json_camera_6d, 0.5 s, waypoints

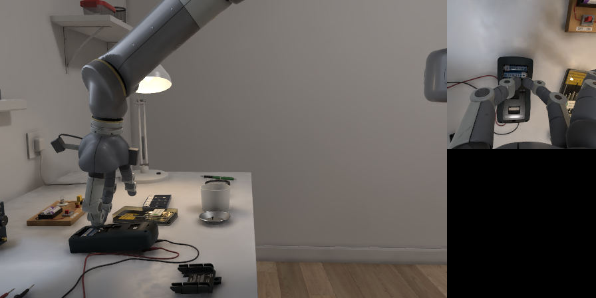R -251 136 799, -15 96 25, 5 -25 97, 1, tips 0 -13 175, 30 122 159, 0 12 178, -30 125 157. Camera 313, 0 -99 -15
{"arm": {"position": [-0.251, 0.136, 0.799], "rotation": [-0.988, -0.157, 0.011, 0.050, -0.248, 0.967], "gripper": 0.001, "thumb": [0.000, -0.013, 0.175], "index": [0.030, 0.122, 0.159], "middle": [0.000, 0.012, 0.178], "ring": [-0.030, 0.125, 0.157]}}

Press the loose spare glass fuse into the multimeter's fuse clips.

{"arm": {"position": [-0.250, 0.144, 0.801], "rotation": [-0.988, -0.155, 0.012, 0.051, -0.250, 0.967], "gripper": 0.005, "thumb": [0.000, -0.018, 0.177], "index": [0.030, 0.125, 0.156], "middle": [0.000, 0.012, 0.178], "ring": [-0.030, 0.125, 0.157]}}
